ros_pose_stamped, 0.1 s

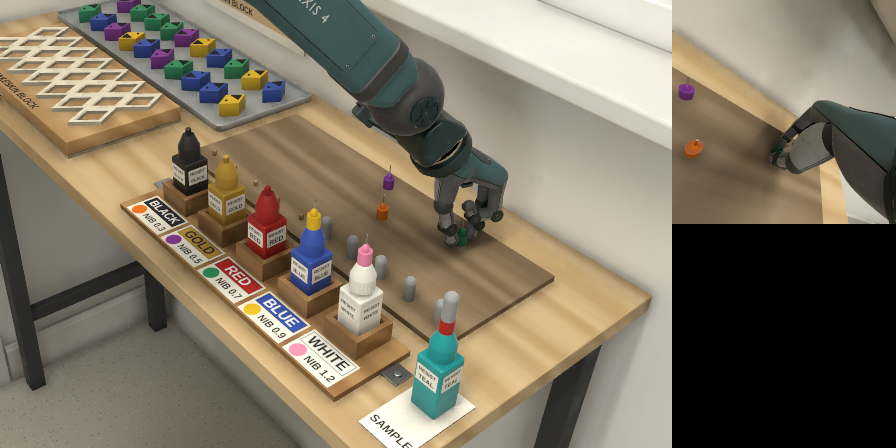R 793 -46 23, 0 0 -100, 100 -8 0, 3, tips 15 34 124, 16 60 126, 7 43 74. Camera 206 -633 606, 46 67 -58, 84 -53 6
pose: {position: {x: 0.7932, y: -0.0456, z: 0.0233}, orientation: {x: -0.735, y: -0.678, z: 0.001, w: 0.000}}
gripper: {position: 0.0031}
thumb: {thumb_x: 0.0151, thumb_y: 0.0336, thumb_z: 0.1244}
index: {index_x: 0.0155, index_y: 0.0600, index_z: 0.1257}
middle: {middle_x: 0.0067, middle_y: 0.0433, middle_z: 0.0741}

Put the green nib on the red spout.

pose: {position: {x: 0.7914, y: -0.0447, z: 0.0242}, orientation: {x: -0.736, y: -0.677, z: 0.002, w: 0.000}}
gripper: {position: 0.0000}
thumb: {thumb_x: 0.0161, thumb_y: 0.0376, thumb_z: 0.1224}
index: {index_x: 0.0165, index_y: 0.0550, index_z: 0.1237}
middle: {middle_x: 0.0066, middle_y: 0.0434, middle_z: 0.0733}
